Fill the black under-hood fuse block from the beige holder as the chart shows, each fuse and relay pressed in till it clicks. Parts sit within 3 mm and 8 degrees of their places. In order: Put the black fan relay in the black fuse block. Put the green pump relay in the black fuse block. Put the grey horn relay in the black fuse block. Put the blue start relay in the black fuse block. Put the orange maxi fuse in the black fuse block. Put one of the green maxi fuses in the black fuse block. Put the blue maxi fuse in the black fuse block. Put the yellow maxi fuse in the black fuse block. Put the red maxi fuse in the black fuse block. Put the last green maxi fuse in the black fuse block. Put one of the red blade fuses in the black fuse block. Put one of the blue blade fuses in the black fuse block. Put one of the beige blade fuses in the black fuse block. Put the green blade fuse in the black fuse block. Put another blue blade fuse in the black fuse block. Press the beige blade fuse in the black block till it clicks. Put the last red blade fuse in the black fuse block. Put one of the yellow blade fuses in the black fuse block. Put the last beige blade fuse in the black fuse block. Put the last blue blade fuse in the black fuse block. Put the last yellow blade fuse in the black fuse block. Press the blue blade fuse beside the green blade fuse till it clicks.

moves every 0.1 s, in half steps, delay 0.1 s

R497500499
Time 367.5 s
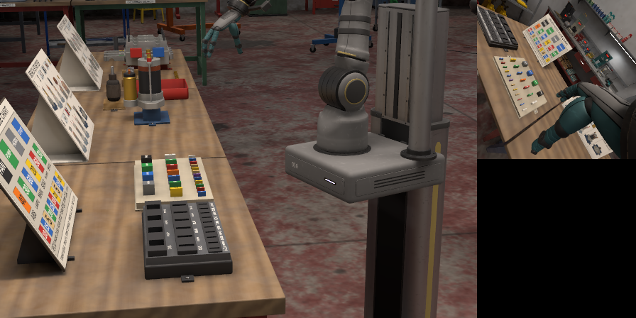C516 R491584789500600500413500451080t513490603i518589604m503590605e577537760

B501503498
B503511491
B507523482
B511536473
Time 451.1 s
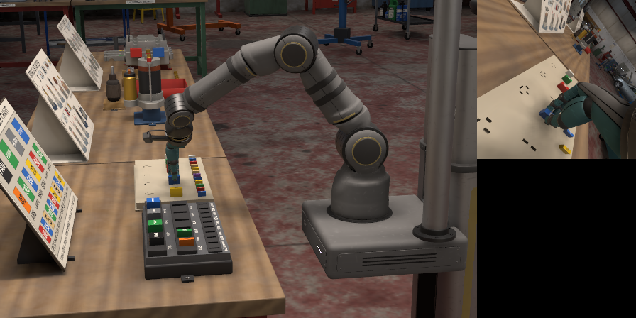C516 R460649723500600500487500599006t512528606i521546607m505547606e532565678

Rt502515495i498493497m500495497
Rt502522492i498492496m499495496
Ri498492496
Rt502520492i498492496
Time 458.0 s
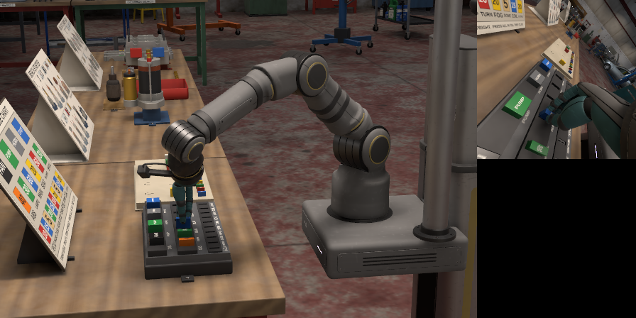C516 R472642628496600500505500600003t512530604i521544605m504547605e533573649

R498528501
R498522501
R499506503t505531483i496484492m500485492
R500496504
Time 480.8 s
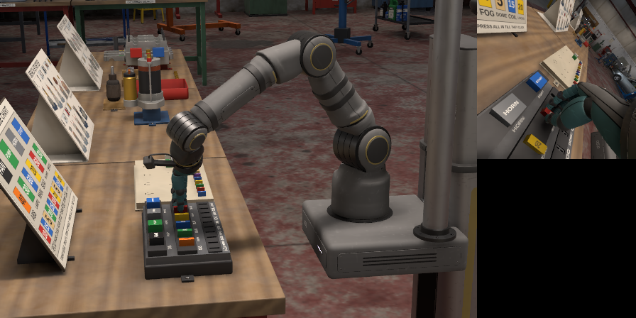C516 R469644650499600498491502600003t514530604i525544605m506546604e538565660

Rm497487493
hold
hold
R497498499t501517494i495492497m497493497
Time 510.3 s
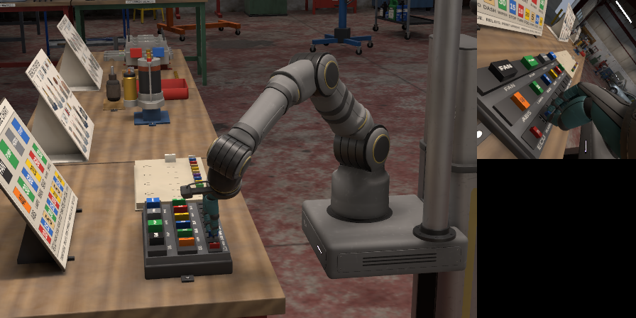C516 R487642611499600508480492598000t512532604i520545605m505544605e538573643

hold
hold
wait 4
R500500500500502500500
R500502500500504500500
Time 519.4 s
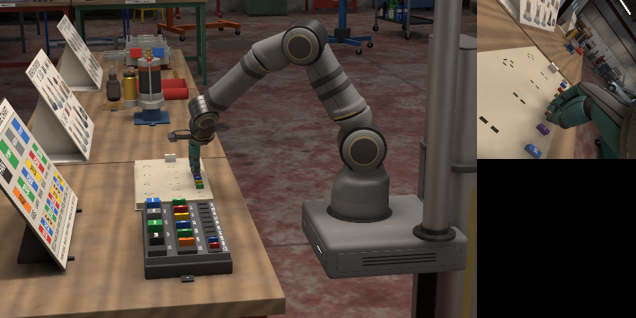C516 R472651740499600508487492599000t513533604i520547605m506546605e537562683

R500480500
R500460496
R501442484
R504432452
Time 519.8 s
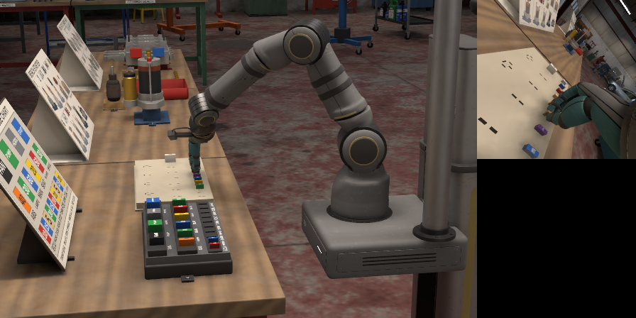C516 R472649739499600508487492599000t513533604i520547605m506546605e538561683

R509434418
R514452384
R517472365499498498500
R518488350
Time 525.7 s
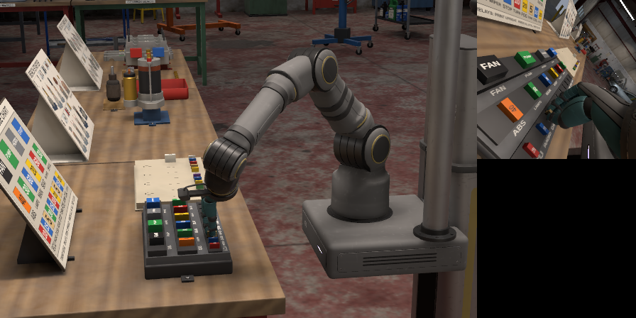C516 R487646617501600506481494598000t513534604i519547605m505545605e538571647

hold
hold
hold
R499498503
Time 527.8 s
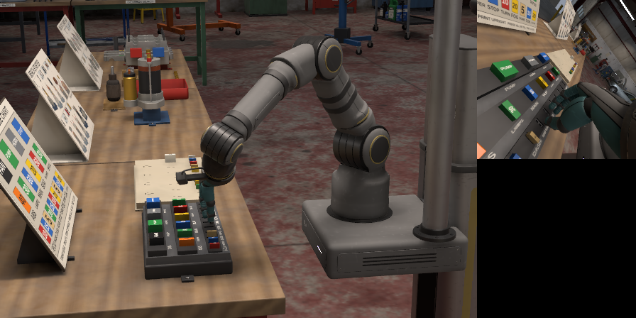C516 R485641629501600506482494598014t512526604i520553605m505553606e541565654

R484498653501502502500
R484498653501504502500m500500499
R484498653
R482500654
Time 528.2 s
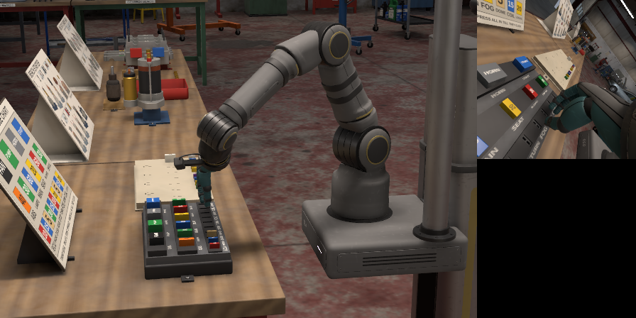C516 R482641651500600506483494598014t512526604i520553605m505553606e546559664

R482500654
R484500653501502502500
R484500653
R483500652501504502500
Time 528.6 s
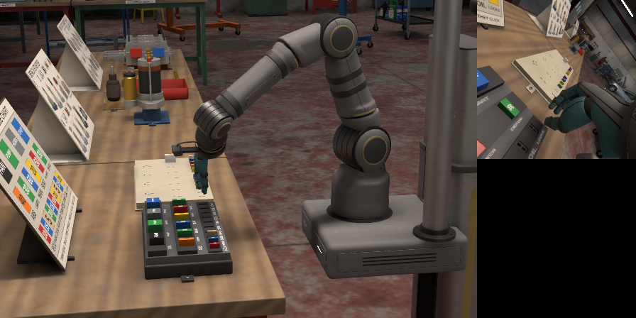C516 R480641675500600506484494599014t512526604i520553605m505553605e551557670

R483500652
R483508647
R486520636501502502500
R489538608
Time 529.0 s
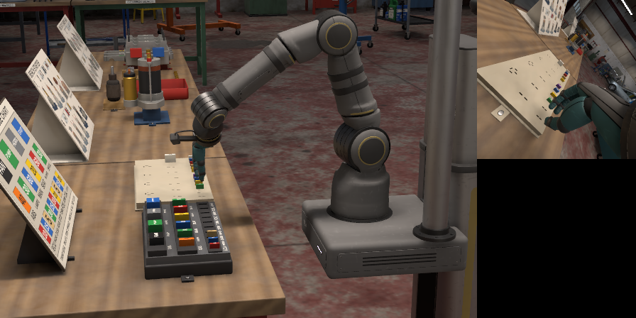C516 R477641697500600506486494599014t512526604i520553605m505553605e551556675

R494550573501502502500
R496552540
R498544517
R498532505
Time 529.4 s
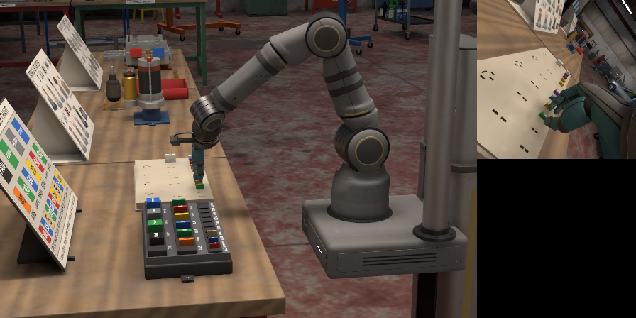C516 R476647711499600506487494599014t512526604i520553605m505553605e547557676

R498520501
R498510501
hold
hold
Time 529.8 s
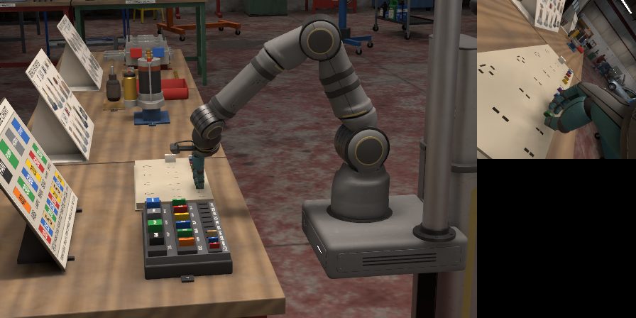C516 R476651712499600507487493599014t512526604i520553605m505553605e544558676

hold
Rt500505500i500495500m500496500
hold
Rt500505500i500494500m500496500
Rt500505500i500494500m500496500
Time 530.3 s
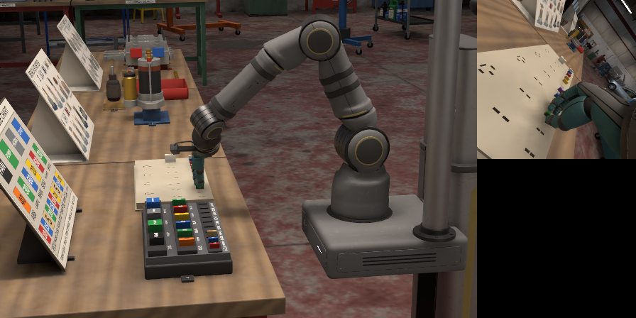C516 R476651712499600507487493599007t512530605i520549606m505550605e544558676

Rt500505500i500494500m500496500
Rt500501500m500495500
Rt501505498i499496498m500499499
Rt502512495i498494497m500497497
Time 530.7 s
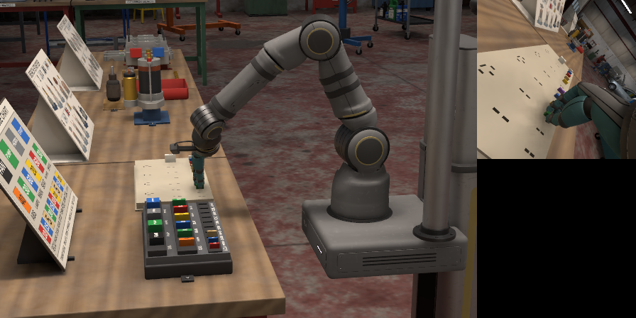C516 R476651712499600507487493599002t512531605i520545606m505546606e544558676

Rt502519492i498492496m499495496
Rt502519492m499493496
Rt502517493i498491496
hold
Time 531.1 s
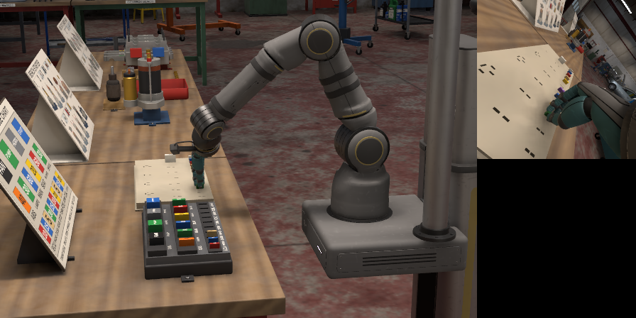C516 R476651712499600507487493599000t512533604i520545606m505547604e544558676

hold
R500490500
R500480500
R500458496
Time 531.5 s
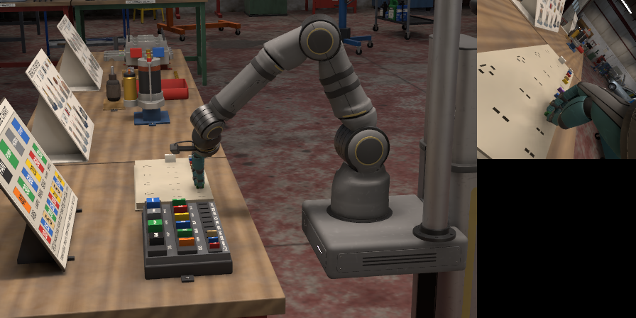C516 R476651712499600507487493599000t512533604i520545605m505547604e544558676

R501442484500502500500
R505434454
R509436423500504500500
R512452394
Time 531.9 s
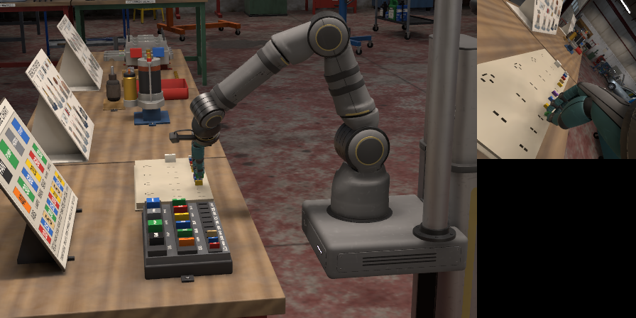C516 R476643709499600507487493599000t512533604i520545605m505547604e549557676

R513470378500504500500
R513486371499504498500
R514496368501506497500
R515500365
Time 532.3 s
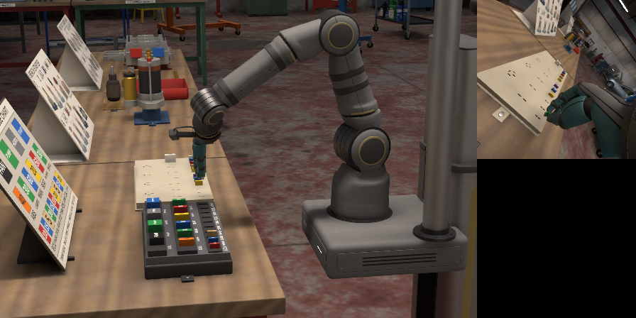C516 R478638691499600507489493599000t512533604i520545605m505547604e552556674

R515500365499504498500
R517500365500504500500
R517500365500504500500
R515500365500504500500
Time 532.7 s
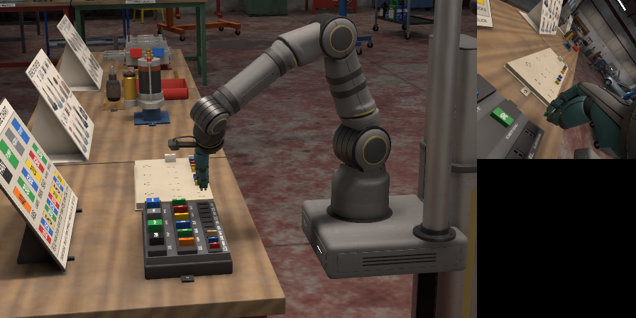C516 R480638670499600507492493599000t512533604i520545605m505547604e550557670

R515500365499504498500
R515500365497504499500
R515500365497504499500e461530453
R515502365500504500500
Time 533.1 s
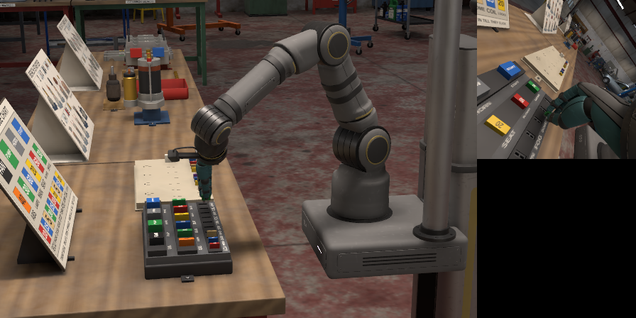C516 R483638650499600507494493600000t512533604i520545605m505547604e545560663

R515504370500506500500t504517493i497490496
R514510384
R511518406
R507524440
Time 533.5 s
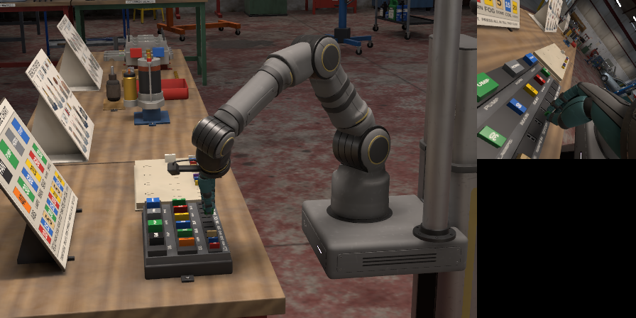C516 R485639630499600508497492600000t512533604i519545606m505547604e540566655

R504528469
R501522488
R499516498
hold
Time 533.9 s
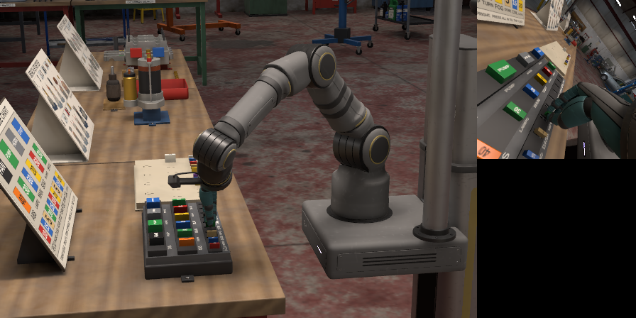C516 R485642624500600507497493600000t512533604i519545606m505547604e537569650

hold
hold
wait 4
R500500500501498502500
R500502500
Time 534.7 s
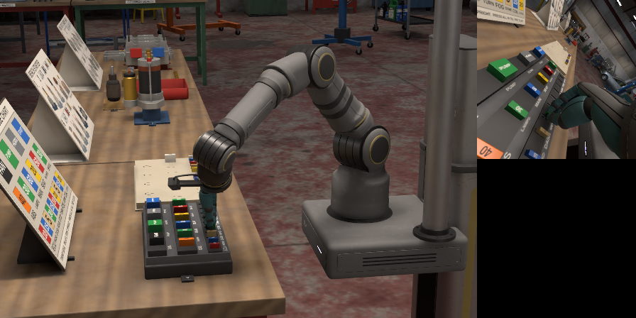C516 R485643624500600507497493600000t512533604i519545606m505547604e537570650

R500506500504498503500
R500506500501498502500t503516493m500493497
R498506501
hold
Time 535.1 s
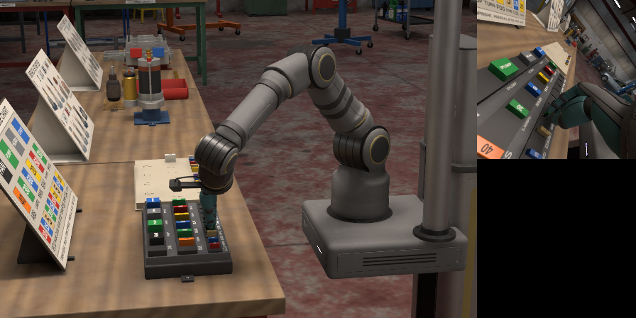C516 R485644624498600508496492600000t512533604i519545606m505547604e537570649

hold
hold
R499506503
R499508503
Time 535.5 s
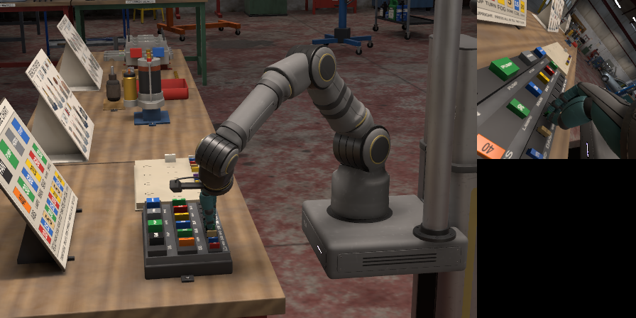C516 R485644624498600508495492600000t512533604i519545606m506547604e537570649

R498512501
R498514501
R498516501
R500518500
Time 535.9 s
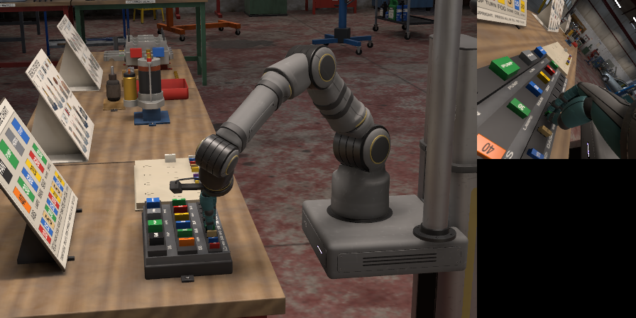C516 R485645624498600508496492600000t512534604i519545606m506547604e537570649

hold
hold
R499504503
R499496503t502515495
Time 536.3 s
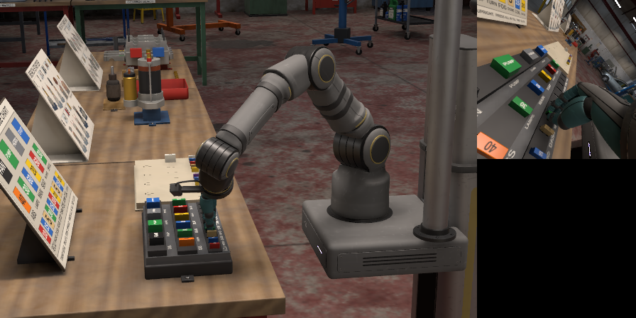C516 R485646624498600508495492600000t512534603i519545606m506547605e537570649

R499494503
hold
hold
hold
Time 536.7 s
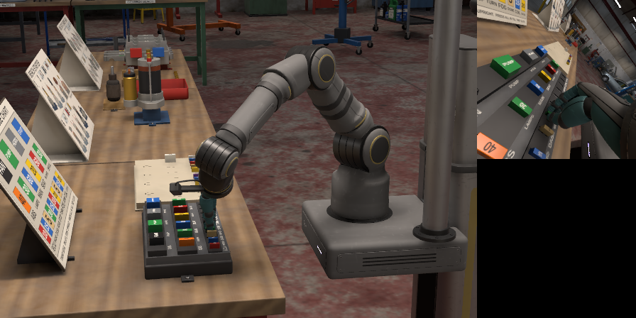C516 R485646624498600508495492600000t512533604i519545606m506547605e537570649

hold
Rt502512495i499492497m499494497
R499498503t501504499i500497499m500498499
Rt500499500i500501500m500501500
R499496503t500499500
R500492500t500499500i499502500m500502500
R499486503t500498500i500503500m500503500
R499478514t500495500i499507500m500505500
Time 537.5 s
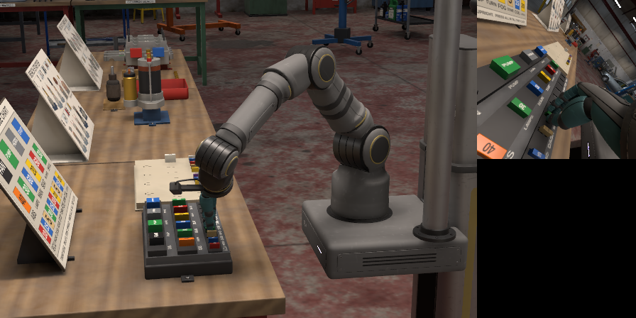C516 R485645624498600508496492600004t512531605i519547606m506549605e537570649

R495474534i500505500
R492476565500498500500t501496500i501503500m500502500
R489482594
R486490618
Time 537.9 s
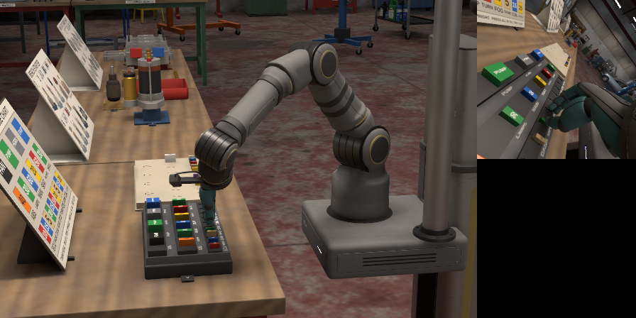C516 R485642628498600508495492600014t512526605i519553606m506553605e538568652

R485494635501498497500
R484498642501496497500
R485498643
R484498646500496500500
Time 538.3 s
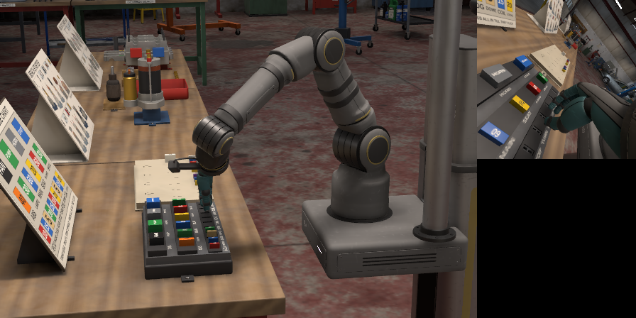C516 R483641646498600508494492600015t513526605i520553606m506553605e543562660

R483498644500496500500
R484500646
R484500646500496500500
R483500644
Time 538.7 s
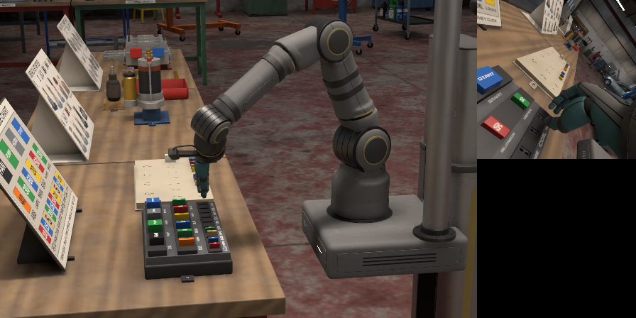C516 R480641668499600508492492599015t513526605i520553606m506553605e548558668

R483498644500496500500
R483498644
R484500646500496500500
R484500646
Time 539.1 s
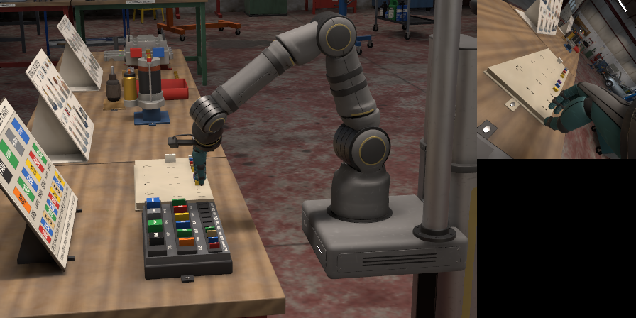C516 R478641690499600507490493599015t513526605i520553606m506553605e551557673

R484502646500496500500
R484508642
R486520632502496499500
R489538603
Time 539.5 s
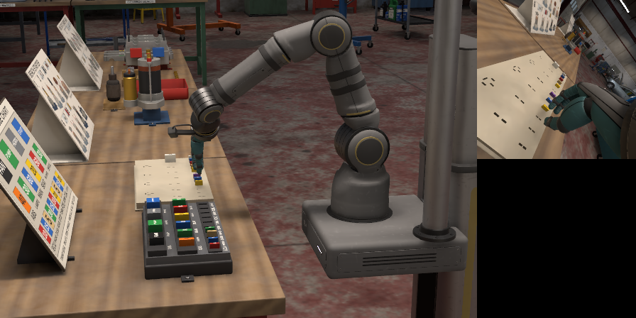C516 R476641712499600507488493599015t513526605i520553606m506553605e549557677

R491550573
R495552539
R497544520
R499532507
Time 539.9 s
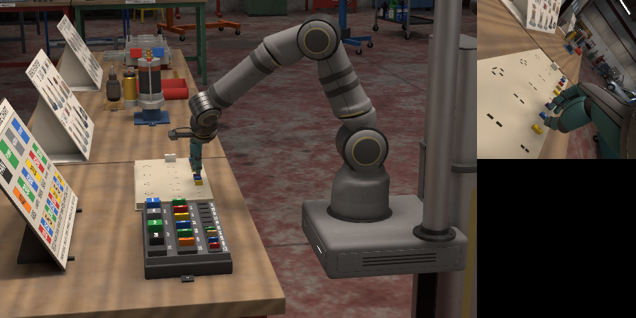C516 R474647725499600508487492599015t513526605i520553606m506553605e544559679

R499520503
hold
hold
hold
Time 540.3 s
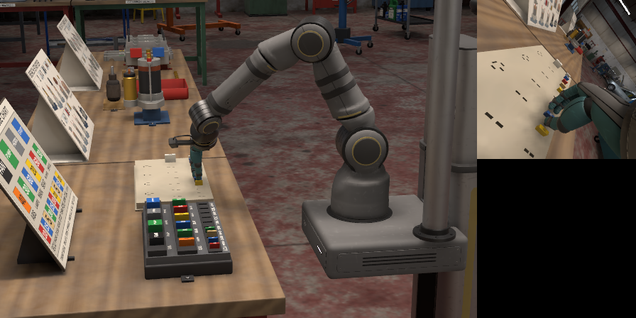C516 R474651726499600508487492599015t513526605i520553606m506553605e541560679

hold
hold
hold
R499500498
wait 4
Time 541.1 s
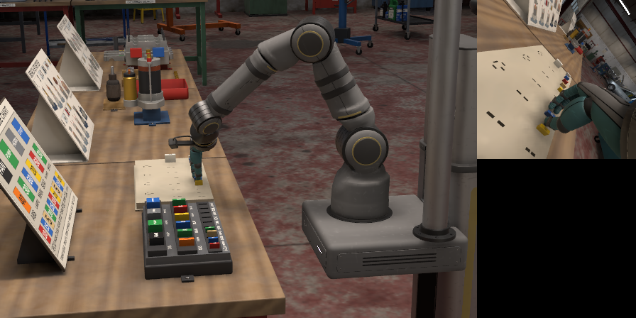C516 R474652726499600508487492599015t513526605i520553606m506553605e541560679

Rt500506499i500493499m500495500
Rt500506499
Rt500506500i500493500m500495500
Ri500495500m500495500
Rt500503500i500495500m500495500
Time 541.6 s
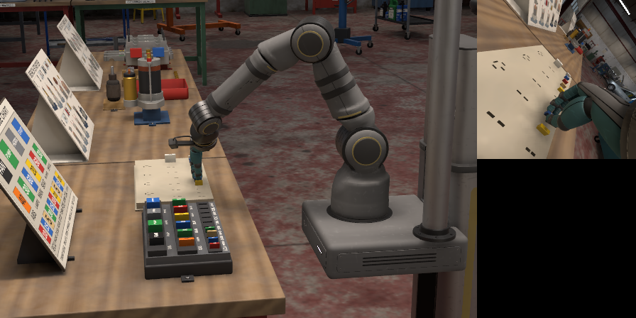C516 R474652726499600508487492599004t513531604i520546606m506548605e541560679

Ri499497499m500499499
R500500500t501510497i498495498m499497498
Rt502516493i497492496m499495496
Rt502519492i498492496m499493497
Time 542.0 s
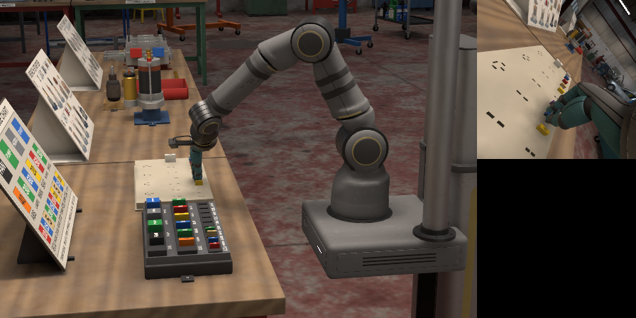C516 R474651726499600508487492599001t512531605i520544606m505546605e541560679

Ri498493496
Rt503517493i499493496m500494497
hold
Ri498492496
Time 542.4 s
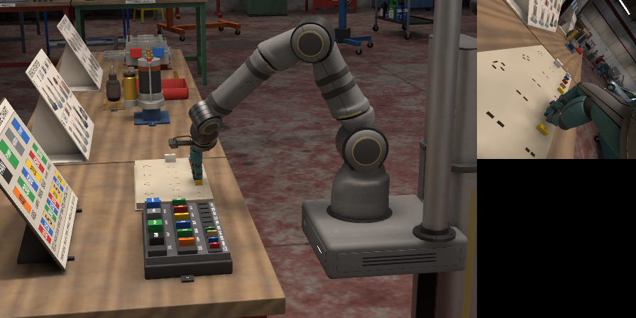C516 R474651726499600508487492599000t512532604i520544606m506546605e541560679

hold
hold
R500490500
R500480500
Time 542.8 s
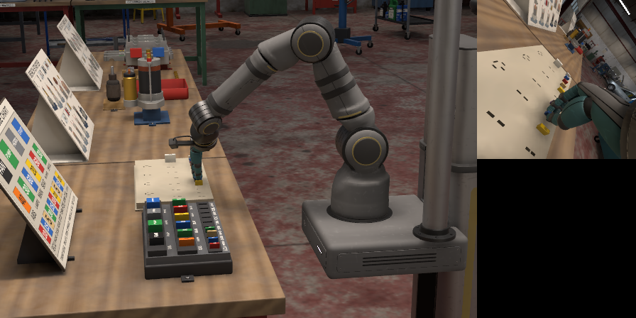C516 R474651726499600508487492599000t513533604i519545606m506546605e541560679

R500460496
R501442484
R504434452500502500500
R510434420500504500500t501515494i498490496
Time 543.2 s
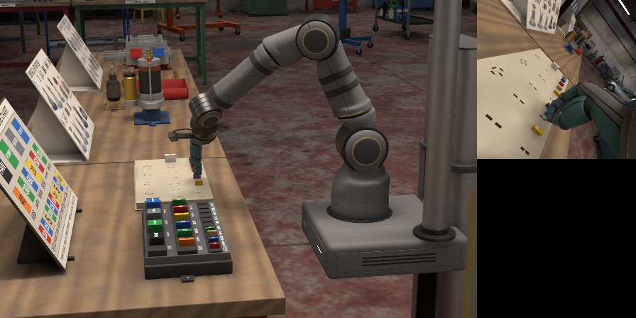C516 R474646725499600508487492599000t513533604i519545606m506546605e544559679

R513452387
R514472368500504500500
R516488358499506498500
R516496354
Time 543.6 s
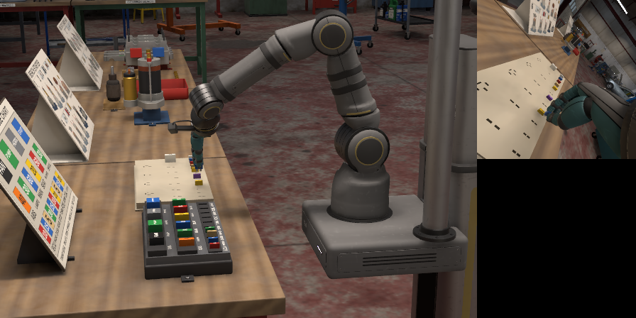C516 R476638708499600508489492599000t512533604i519545606m506546605e551556677

R517500351499506498500
R517500348
R518500350500506500500
R517500351
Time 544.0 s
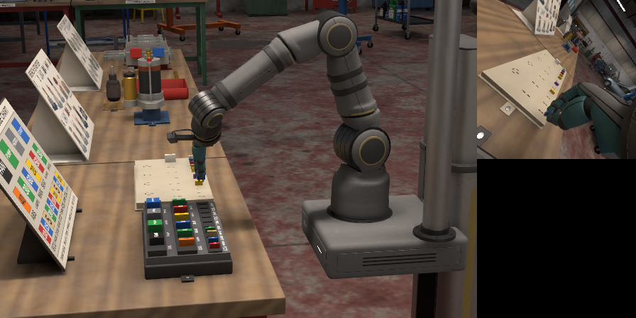C516 R478638686499600508492492599000t512533604i519545606m506546605e551556673

R517500351499506498500
R517500351
R517500353499504498500
R517502353499504498500
